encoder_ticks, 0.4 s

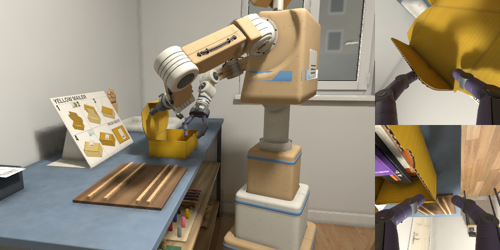R joints 71 5 -98 87 -39 -7 -21, 327 115 94, -3 65 -76, -100 -5 0, 41, tips 0 -28 146, 0 30 147. L joints 51 62 -97 122 27 -19 5, 457 178 221, 78 -59 -21, 35 70 -63, 52, tips 0 32 146, 0 -37 147. Torso joints 558. Base. Camera -267 1194 362, 49 -85 -18, -87 -50 -1
2858,2104,933,3034,1602,1966,1812,41,0,-28,146,0,30,147,2632,2759,950,3438,2359,1837,2107,52,0,32,146,0,-37,147,558,0,0,2048

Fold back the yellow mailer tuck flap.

2889,2322,960,3165,1630,2026,1790,43,0,-29,145,0,30,146,2664,2840,987,3377,2239,2037,2522,47,0,32,147,0,-30,147,559,0,0,2048
